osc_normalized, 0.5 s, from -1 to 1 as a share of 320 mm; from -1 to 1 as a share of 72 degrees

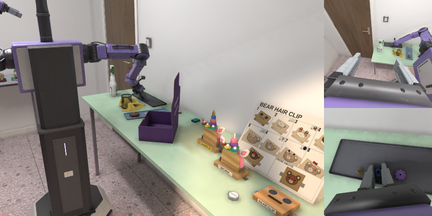R 320 -670 26, 24 -56 -79, -92 -40 0, 22. L 438 111 637, 17 -87 -47, -98 -12 -15, 94. Base. Camera -1514 125 647, 83 -44 -34, -46 -89 0

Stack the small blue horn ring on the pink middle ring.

[-0.015, -0.029, 0.291, 0.001, -0.001, -0.046, 0.55, 0.000, 0.000, 0.000, 0.000, 0.000, 0.000, -1.00, 0.000, 0.000, 0.000]
